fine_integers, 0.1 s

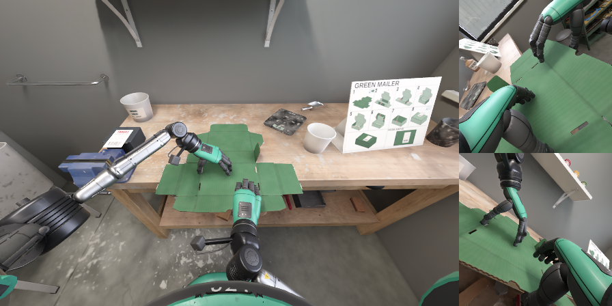R 349 -38 34, 56 -8 -83, 82 -9 56, 70, tips 13 2 124, 21 86 126, 4 86 125, -12 87 122, -28 89 109. L 473 60 15, 1 -3 -100, 6 100 -3, 96, tips 15 10 123, 21 -106 124, 4 -106 125, -13 -107 122, -28 -104 102. Base. Head 0 43. Camera 101 1 504, 70 0 -71, 0 -100 0
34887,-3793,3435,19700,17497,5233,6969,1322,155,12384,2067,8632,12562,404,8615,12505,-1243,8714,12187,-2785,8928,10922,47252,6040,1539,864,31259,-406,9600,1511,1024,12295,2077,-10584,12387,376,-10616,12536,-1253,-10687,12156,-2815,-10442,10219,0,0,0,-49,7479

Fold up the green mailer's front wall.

36889,-3781,6489,19593,16623,5610,5377,1533,788,12408,2063,8648,12562,407,8630,12508,-1239,8729,12188,-2772,8933,10939,47226,6057,141,763,31408,265,9600,1514,742,12355,2123,-10540,12383,119,-10985,12616,-1256,-10691,12154,-2816,-10438,10221,-3,-14,-1,-53,7478
